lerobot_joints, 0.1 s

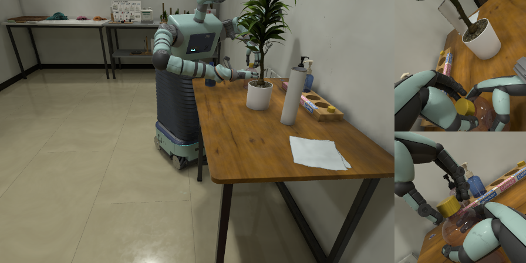R joints 86 55 -75 102 7 8 146, 567 49 802, -34 92 -21, 94 35 1, 36, tips 16 17 103, 18 67 104, 4 65 105. L joints 127 51 -87 110 99 -94 119, 579 29 857, -1 -1 -100, -100 0 1, 36, tips 13 -15 105, 20 -63 106, 5 -64 106. Torso joints 68. Base. Camera 1462 -926 1180, -71 50 -49, 57 82 2
{"right_j1.pos": 85.8, "right_j2.pos": 54.8, "right_j3.pos": -74.6, "right_j4.pos": 101.6, "right_j5.pos": 7.3, "right_j6.pos": 7.5, "right_j7.pos": 145.8, "right_grip.pos": 45, "right_thumb_x.pos": 16.1, "right_thumb_y.pos": 16.8, "right_thumb_z.pos": 103.2, "right_index_x.pos": 17.6, "right_index_y.pos": 66.9, "right_index_z.pos": 103.7, "right_middle_x.pos": 3.5, "right_middle_y.pos": 64.9, "right_middle_z.pos": 105.0, "left_j1.pos": 127.2, "left_j2.pos": 51.5, "left_j3.pos": -86.6, "left_j4.pos": 110.2, "left_j5.pos": 98.5, "left_j6.pos": -93.9, "left_j7.pos": 119.1, "left_grip.pos": 45, "left_thumb_x.pos": 13.1, "left_thumb_y.pos": -14.5, "left_thumb_z.pos": 104.8, "left_index_x.pos": 19.9, "left_index_y.pos": -63.3, "left_index_z.pos": 105.5, "left_middle_x.pos": 5.0, "left_middle_y.pos": -63.7, "left_middle_z.pos": 105.6, "t1.pos": 68.5, "forward.pos": 0.0, "left.pos": 0.0, "turn_left.pos": 0.0}

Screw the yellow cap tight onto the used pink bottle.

{"right_j1.pos": 85.7, "right_j2.pos": 54.5, "right_j3.pos": -75.0, "right_j4.pos": 101.3, "right_j5.pos": 7.4, "right_j6.pos": 7.5, "right_j7.pos": 146.0, "right_grip.pos": 27, "right_thumb_x.pos": 18.1, "right_thumb_y.pos": 59.2, "right_thumb_z.pos": 83.5, "right_index_x.pos": 16.5, "right_index_y.pos": 39.3, "right_index_z.pos": 97.9, "right_middle_x.pos": 3.4, "right_middle_y.pos": 50.2, "right_middle_z.pos": 100.4, "left_j1.pos": 136.0, "left_j2.pos": 43.5, "left_j3.pos": -95.9, "left_j4.pos": 103.7, "left_j5.pos": 112.0, "left_j6.pos": -105.3, "left_j7.pos": 146.2, "left_grip.pos": 33, "left_thumb_x.pos": 13.1, "left_thumb_y.pos": -21.5, "left_thumb_z.pos": 104.8, "left_index_x.pos": 19.9, "left_index_y.pos": -57.3, "left_index_z.pos": 105.5, "left_middle_x.pos": 5.0, "left_middle_y.pos": -57.7, "left_middle_z.pos": 105.6, "t1.pos": 67.9, "forward.pos": 0.0, "left.pos": 0.0, "turn_left.pos": 0.0}
